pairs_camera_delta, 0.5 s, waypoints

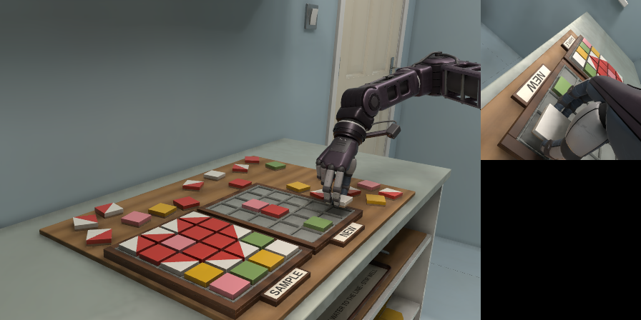R 193 73 888, -4 96 27, -58 20 -79, 35, tips 12 14 105, 20 62 105, 5 62 106, -9 35 47, -18 36 43. Base. Camera 360, 4 -96 -27

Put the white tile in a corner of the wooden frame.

position x=+0 y=+16 z=+7 rotation rx=+0.6 ry=+0.0 rz=+0.3 grip=+10 thumb thumb_x=+0 thumb_y=-6 thumb_z=+0 index index_x=+0 index_y=+6 index_z=+0 middle middle_x=+0 middle_y=+6 middle_z=+0 ring ring_x=+0 ring_y=-1 ring_z=+0 little little_x=+0 little_y=+0 little_z=+0
